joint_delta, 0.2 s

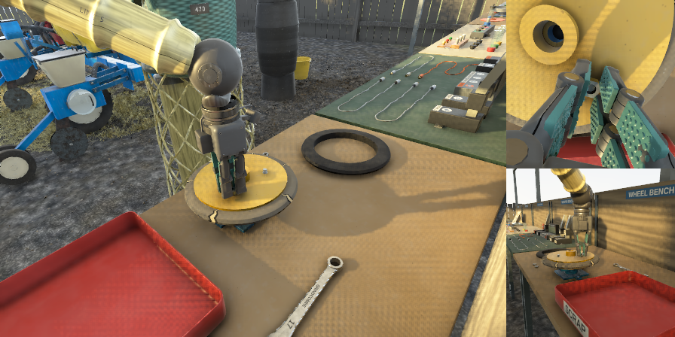R joints 101 36 57 101 -85 -62 151, 743 -143 113, 0 0 -100, 100 1 0, 12. Torso joints 793. Base. Camera 1199 -282 462, -77 32 -55, 42 90 -7

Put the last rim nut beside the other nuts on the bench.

R493502507499495496316488 T503 B500500500
